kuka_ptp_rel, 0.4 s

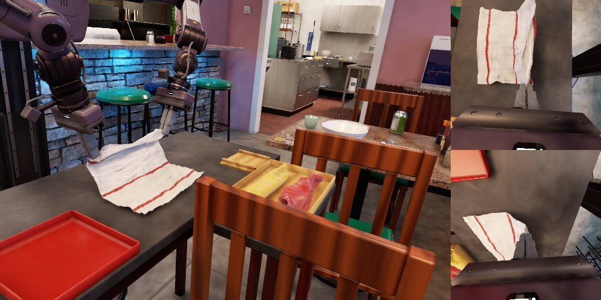R joints 89 39 -119 119 -46 -10 72, 351 -56 101, 0 31 -95, -100 -1 0, 1. L joints 90 71 -123 121 -43 2 -137, 349 195 103, 0 -43 -91, -100 -1 0, 2. Torso joints 809. Base. Camera 964 -519 379, -46 82 -33, 85 51 8

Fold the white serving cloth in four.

R: PTP_REL {A1 -2.79, A2 0.20, A3 -1.91, A4 1.98, A5 2.30, A6 -4.54, A7 -0.51}
R: GRIP(0.0)
L: PTP_REL {A1 -3.36, A2 1.68, A3 -1.52, A4 1.69, A5 3.06, A6 -3.29, A7 -2.42}
L: GRIP(0.0)
